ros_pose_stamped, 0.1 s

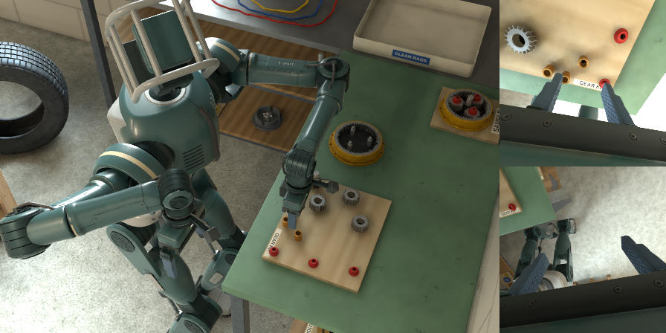R 260 -325 335, 0 0 -100, 0 -100 0, 110. L 382 9 119, -1 0 -100, 7 -100 0, 59. Base. Camera 730 -944 1500, -29 58 -76, 90 43 -2
right_pose: {position: {x: 0.2600, y: -0.3251, z: 0.3352}, orientation: {x: -1.000, y: 0.000, z: 0.000, w: 0.000}}
right_gripper: {position: 0.1100}
left_pose: {position: {x: 0.3822, y: 0.0086, z: 0.1195}, orientation: {x: -0.999, y: -0.034, z: 0.003, w: 0.002}}
left_gripper: {position: 0.0589}
base: {forward: 0.0000, left: 0.0000, turn_left: 0.000}

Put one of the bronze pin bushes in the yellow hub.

left_pose: {position: {x: 0.3896, y: 0.0113, z: 0.0824}, orientation: {x: -0.999, y: -0.044, z: 0.003, w: 0.002}}
left_gripper: {position: 0.0384}
base: {forward: 0.0000, left: 0.0001, turn_left: 0.000}
